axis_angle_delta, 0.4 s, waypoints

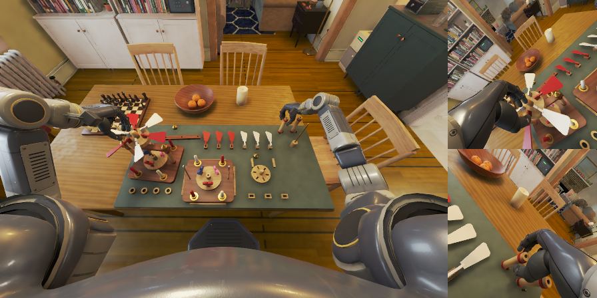R 646 -326 121, 0 0 -100, 94 33 0, 27, tips 15 26 125, 24 69 125, 6 67 125, -10 40 66, -21 39 60. L 413 340 317, 0 0 -100, -99 17 0, 23, tips 15 -27 125, 24 -66 125, 6 -66 125, -10 -40 66, -21 -39 59. Base. Head 0 58. Camera 103 0 711, 53 0 -85, 0 -100 0

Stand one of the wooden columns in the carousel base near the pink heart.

right position: 0.0 0.0 -0.1; rotation: -0.01 0.99 -0.10 0.4; gripper: 1.3; thumb: 0.0 0.8 0.0; index: 0.0 -0.7 0.0; middle: 0.0 -0.8 0.0; ring: 0.0 0.0 -0.1; little: 0.0 0.0 0.0
left position: -0.1 0.0 0.0; rotation: -0.53 -0.85 -0.06 0.3; gripper: 2.4; thumb: 0.0 0.0 0.0; index: 0.0 0.0 0.0; middle: 0.0 0.0 0.0; ring: 0.0 0.0 0.0; little: 0.0 0.0 0.0
base: 0.0 0.0 0.0
head: 0.0 -0.6
